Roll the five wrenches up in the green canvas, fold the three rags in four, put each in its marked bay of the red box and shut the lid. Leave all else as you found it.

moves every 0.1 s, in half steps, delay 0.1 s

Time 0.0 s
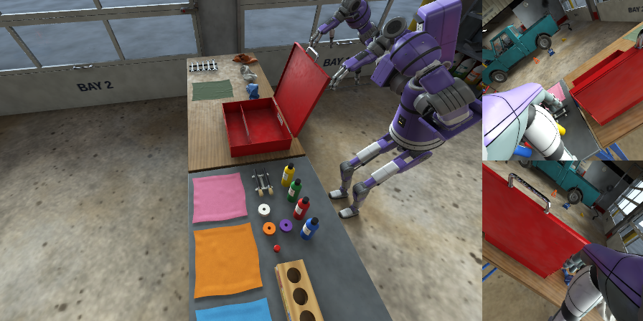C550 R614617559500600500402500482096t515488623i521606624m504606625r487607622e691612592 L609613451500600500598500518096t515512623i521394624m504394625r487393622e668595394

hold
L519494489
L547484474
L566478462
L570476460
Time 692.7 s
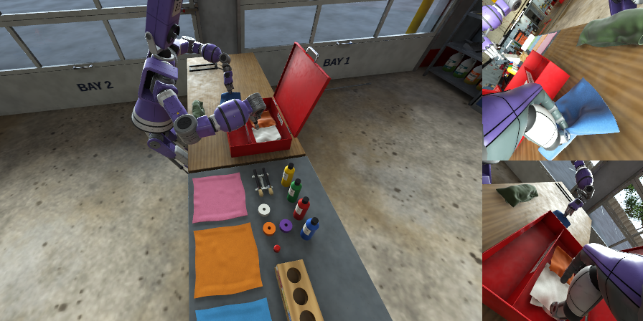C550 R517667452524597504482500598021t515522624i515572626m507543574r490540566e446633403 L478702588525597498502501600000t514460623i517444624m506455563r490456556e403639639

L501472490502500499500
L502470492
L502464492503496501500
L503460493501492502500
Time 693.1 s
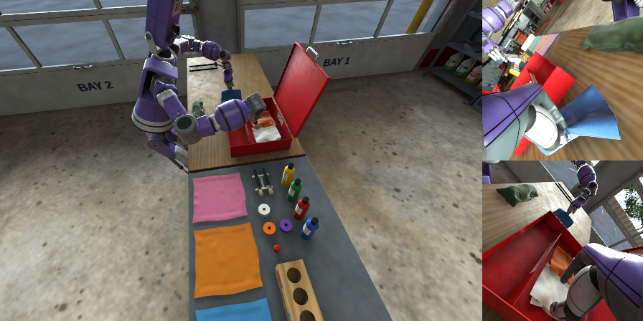C550 R517667452524597504482500598021t515522624i515572626m507543574r490540566e446633403 L478696586525597499502500600000t514460623i516445624m506455563r490456556e404638639

L505458492500490500500
L503458493500490500500
L503458493500490500500
L503460493500490500500
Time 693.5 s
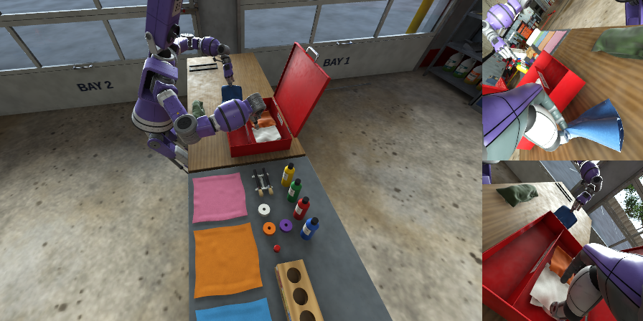C550 R517667452524597504482500598021t515522624i515572626m507543574r490540566e446633403 L479686585525597502494499600000t514460623i516445624m506455563r490456556e403635640

L505458492500490500500
L504456491500490500500e499484503
L502458492500490500500e499482503
L503460493500490500500
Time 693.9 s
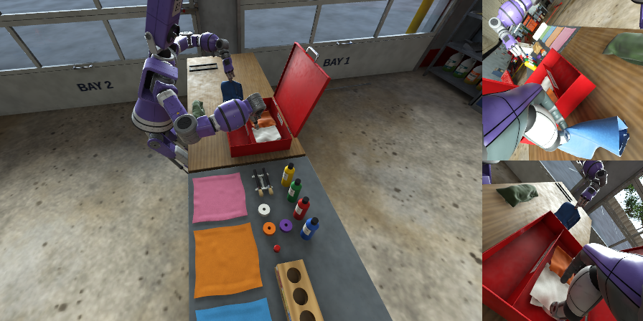C550 R517667452524597504482500598021t515522624i515572626m507543574r490540566e446633403 L480678583525597504487499599000t514460623i516445624m506455563r490456556e403632640

L502476496498494501500
hold
hold
hold
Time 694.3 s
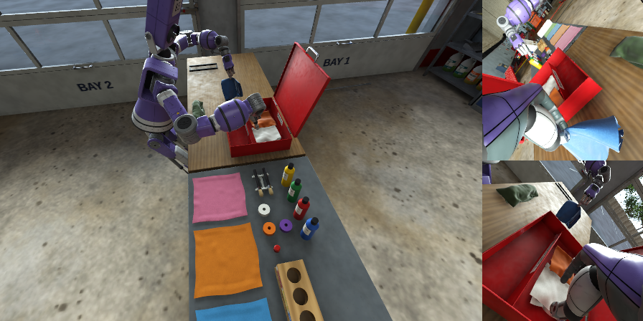C550 R517667452524597504482500598021t515522624i515572626m507543574r490540566e446633403 L480672582524597504483500598000t514460623i516445624m506455563r490456556e404630640

hold
hold
hold
hold
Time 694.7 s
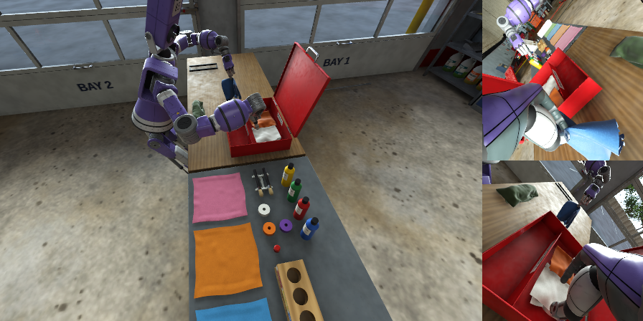C550 R517667452524597504482500598021t515522624i515572626m507543574r490540566e446633403 L480672582524597504483500598000t514460623i516445624m506455563r490456556e404630640

hold
hold
hold
hold
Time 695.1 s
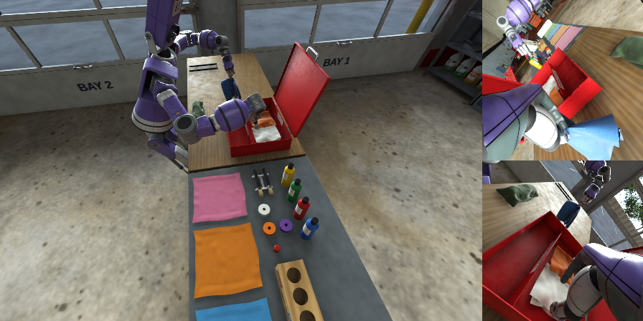C550 R517667452524597504482500598021t515522624i515572626m507543574r490540566e446633403 L480672582524597504483500598000t514460623i516445624m506455563r490456556e404630640

hold
hold
hold
hold
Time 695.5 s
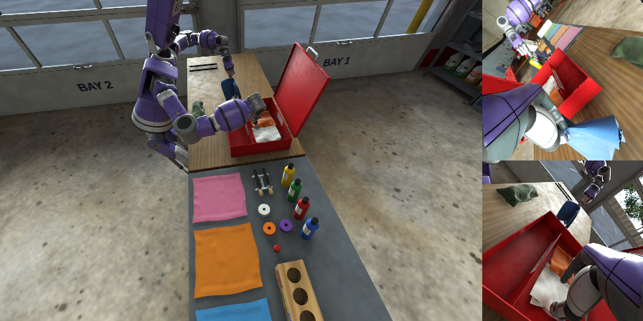C550 R517667452524597504482500598021t515522624i515572626m507543574r490540566e446633403 L480672582524597504483500598000t514460623i516445624m506455563r490456556e404630640

hold
hold
hold
hold
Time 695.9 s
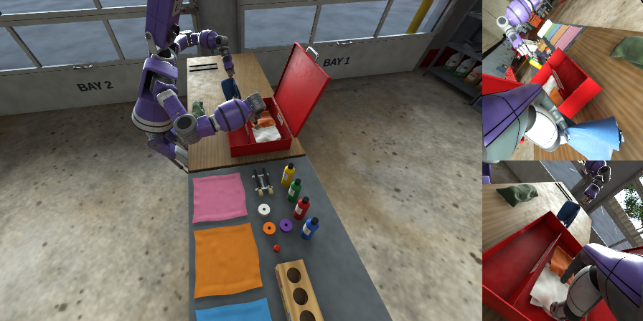C550 R517667452524597504482500598021t515522624i515572626m507543574r490540566e446633403 L480672582524597504483500598000t514460623i516445624m506455563r490456556e404630640

hold
hold
hold
hold
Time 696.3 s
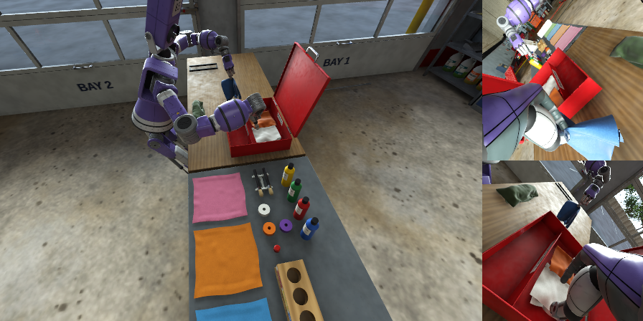C550 R517667452524597504482500598021t515522624i515572626m507543574r490540566e446633403 L480672582524597504483500598000t514460623i516445624m506455563r490456556e404630640

L509478495
L516454488
L520446486
L520446486
